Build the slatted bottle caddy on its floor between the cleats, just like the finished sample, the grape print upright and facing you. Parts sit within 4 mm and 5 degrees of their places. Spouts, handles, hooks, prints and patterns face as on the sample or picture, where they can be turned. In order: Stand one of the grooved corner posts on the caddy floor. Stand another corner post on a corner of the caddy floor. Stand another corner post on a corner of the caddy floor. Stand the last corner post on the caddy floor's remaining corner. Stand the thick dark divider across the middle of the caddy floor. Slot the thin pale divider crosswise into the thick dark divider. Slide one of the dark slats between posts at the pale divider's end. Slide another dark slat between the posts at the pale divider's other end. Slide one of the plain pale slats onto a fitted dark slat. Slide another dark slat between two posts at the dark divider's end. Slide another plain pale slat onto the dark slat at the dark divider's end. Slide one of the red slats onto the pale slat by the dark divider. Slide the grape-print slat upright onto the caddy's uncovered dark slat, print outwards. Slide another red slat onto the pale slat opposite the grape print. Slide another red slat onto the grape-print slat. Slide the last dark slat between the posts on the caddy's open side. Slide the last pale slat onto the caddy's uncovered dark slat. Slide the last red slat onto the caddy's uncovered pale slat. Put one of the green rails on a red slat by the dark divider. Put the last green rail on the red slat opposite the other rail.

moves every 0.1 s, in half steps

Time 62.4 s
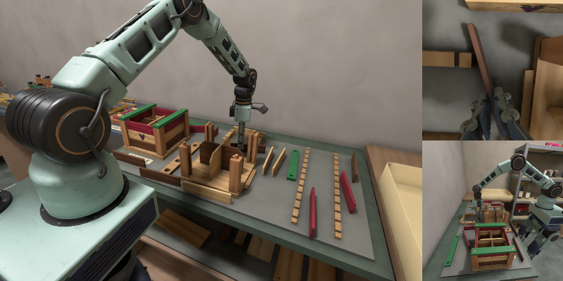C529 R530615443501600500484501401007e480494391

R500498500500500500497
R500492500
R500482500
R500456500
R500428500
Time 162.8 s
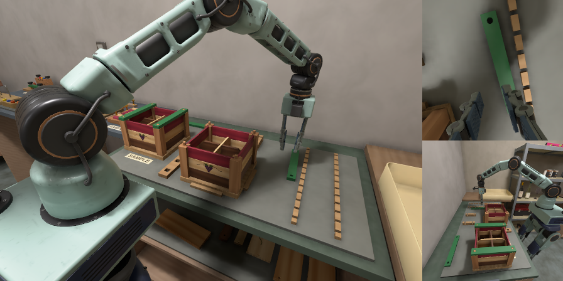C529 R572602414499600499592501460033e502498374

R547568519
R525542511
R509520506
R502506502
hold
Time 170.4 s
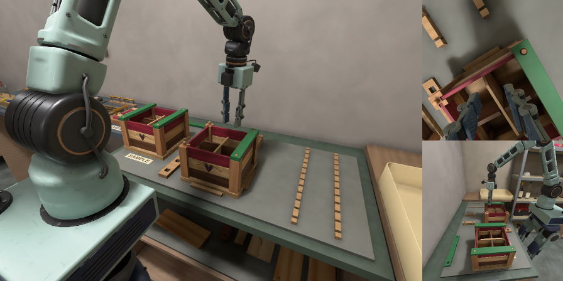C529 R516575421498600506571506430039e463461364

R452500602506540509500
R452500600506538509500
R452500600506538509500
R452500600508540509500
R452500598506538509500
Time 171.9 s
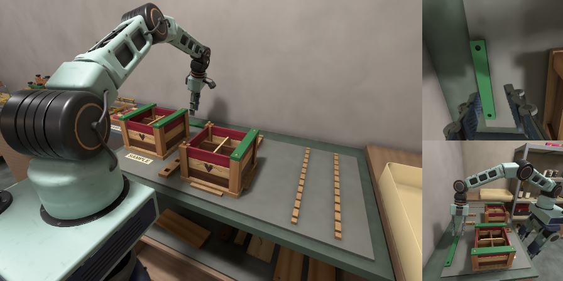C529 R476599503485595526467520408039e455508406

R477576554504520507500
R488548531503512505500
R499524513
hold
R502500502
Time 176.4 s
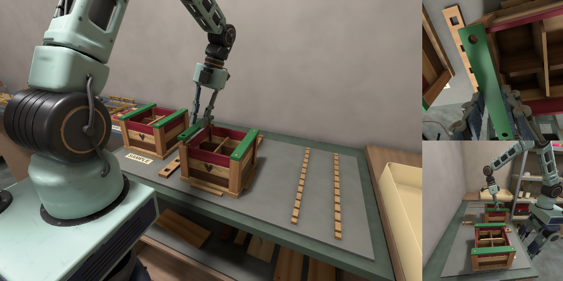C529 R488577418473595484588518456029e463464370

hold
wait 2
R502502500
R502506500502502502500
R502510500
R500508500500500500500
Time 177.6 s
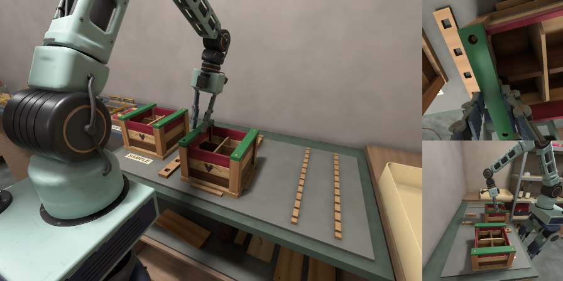C529 R488581418480596480589509455029e460465372

R498514500493500487500
R500514500496500493500
R500518500
hold
R500514500
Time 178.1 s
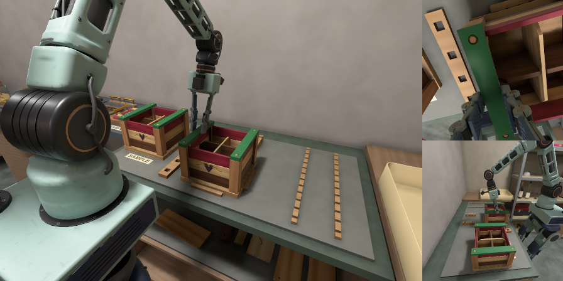C529 R488582418486596478589503455029e458465374

hold
hold
R500508500
R500502500500500500511
hold
hold
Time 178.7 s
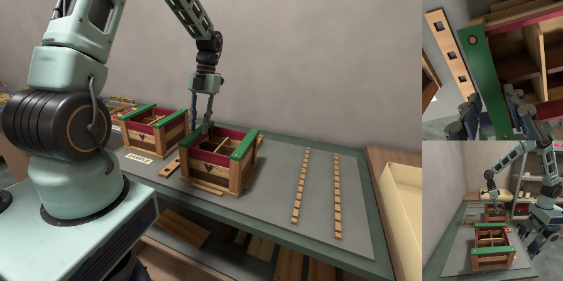C529 R488583418486596478589503455040e458465373

hold
R500498500
R500494500
R500486500
R497466495
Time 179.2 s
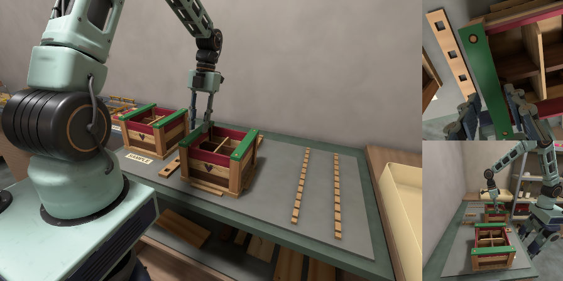C529 R488580418486596478589503455040e458464373

R493444487
R483422467
R475408448500500500530
R466406429
R460416421
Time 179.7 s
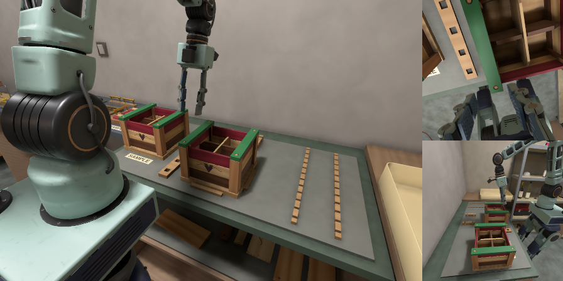C529 R481558405487597479589503455056e451454355

R462442426
R471470441
R482496463
R492512481
R496512493
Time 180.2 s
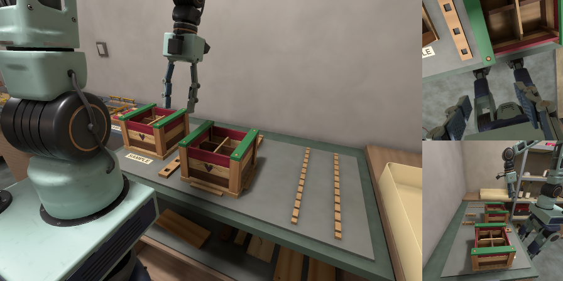C529 R475554394486597478589503455069e446449339

hold
hold
hold
hold
hold
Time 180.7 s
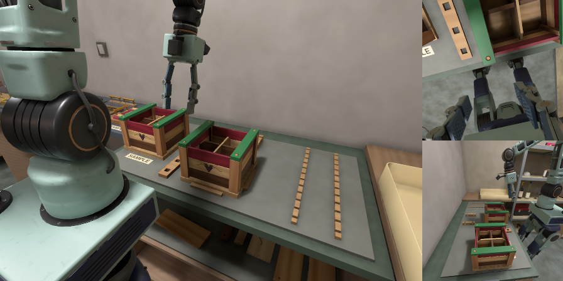C529 R475554394486597478589503455070e446449340

hold
hold
hold
hold
hold
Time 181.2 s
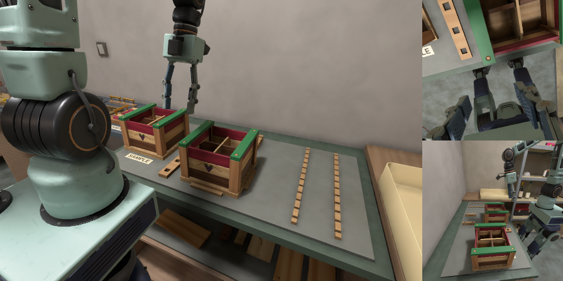C529 R475554394486597478589503455070e446449340

done
